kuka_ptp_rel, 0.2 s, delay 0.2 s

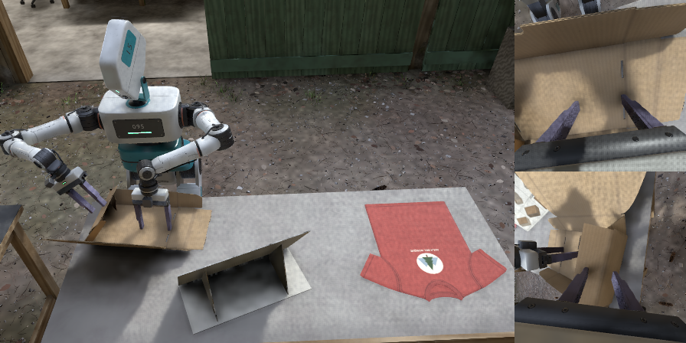R joints 92 59 -78 112 -72 70 57, 453 -135 896, 15 54 -83, -3 -84 -55, 56. L joints 107 26 -105 98 -85 76 -116, 496 85 817, 18 -2 -98, 11 99 0, 100. Torso joints 211. Base. Camera 1574 483 2045, -75 1 -66, 3 100 -2

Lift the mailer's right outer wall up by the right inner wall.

R: PTP_REL {A1 0.44, A2 -1.00, A3 -0.50, A4 0.06, A5 -1.08, A6 0.86, A7 1.41}
R: GRIP(55.8)
L: GRIP(100.0)
